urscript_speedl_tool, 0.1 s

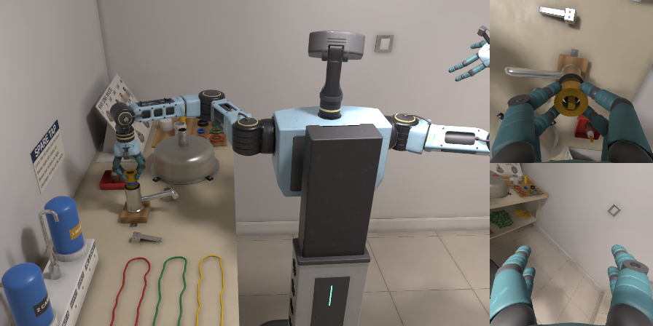R 730 455 1481, -34 53 77, 69 -42 59, 112, tips 19 -66 131, 19 66 131, -19 66 131, -19 -66 131. L -395 812 1363, 0 100 0, -98 0 -20, 25, tips 19 20 130, 19 -21 131, -19 -21 131, -19 21 130. Base. Camera 1808, 0 49 87, 100 0 0

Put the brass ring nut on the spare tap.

speedl(in_tool([0.000, 0.000, 0.000, 0.00, 0.00, 0.00]), a=5) # right
rq_move(0) # right
set_thumb([0.000, 0.000, 0.000]) # right
set_index([0.000, 0.000, 0.000]) # right
set_middle([0.000, 0.000, 0.000]) # right
set_ring([0.000, 0.000, 0.000]) # right
speedl(in_tool([0.001, 0.000, 0.025, 0.04, 0.01, 0.53]), a=5) # left
rq_move(232) # left
set_thumb([0.000, 0.000, 0.000]) # left
set_index([0.000, 0.000, 0.000]) # left
set_middle([0.000, 0.000, 0.000]) # left
set_ring([0.000, 0.000, 0.000]) # left
set_base([0.000, 0.000, 0.00])
